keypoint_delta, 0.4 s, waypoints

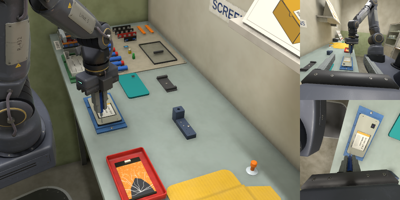R -136 563 764, 0 100 0, 70 0 71, 12. L -237 477 1053, 37 0 -93, -93 0 -37, 94. Base. Camera 640, 1 58 82, 100 -1 0

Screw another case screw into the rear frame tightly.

R499501500504501526498501475 L500500500 B500500500
